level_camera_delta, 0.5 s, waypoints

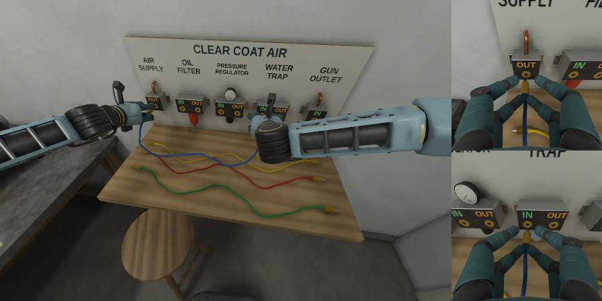R 122 315 451, 11 39 91, 99 -1 -12, 23, tips 19 -19 131, 19 20 131, -19 7 131, -19 -11 132. L -281 314 517, 14 40 91, 99 0 -16, 23, tips 19 20 131, 19 -19 131, -19 -11 131, -19 7 130. Base. Head 4 45. Camera 460, 0 71 71, 100 0 0

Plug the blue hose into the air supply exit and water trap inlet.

R503499517500498500501t500500500i500500500m500453449r500550448 L505500517500499500501t500500500i500500500m500549451r500455452 B500500500
